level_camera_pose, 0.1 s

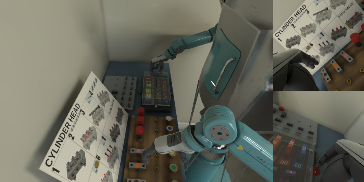R 120 612 902, -10 97 -23, -91 1 41, 9, tips 14 30 124, 15 63 125, 7 45 63. L 89 501 266, 3 100 0, 100 -3 -8, 96, tips 15 12 123, 21 -106 124, 4 -106 125. Base. Camera 647, 0 64 77, 100 0 0
R530653475490597477409501541009t500500500i500500500m500500500 L522625317503600500600497492096t500500500i500500500m500500500 B500500500

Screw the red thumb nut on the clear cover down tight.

R530653476490597478409500540000t506520493i503481493 L522625316
